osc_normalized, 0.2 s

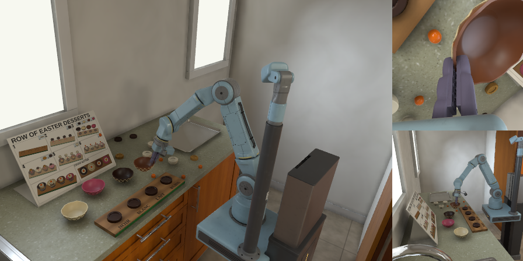R 514 158 96, 16 36 -92, 36 85 39, 2. Base. Camera -422 1034 884, 56 -71 -43, -76 -64 7

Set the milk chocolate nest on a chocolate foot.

[-0.191, 0.200, 0.001, -0.001, -0.003, 0.202, 1.00, 0.000, 0.000, 0.000]
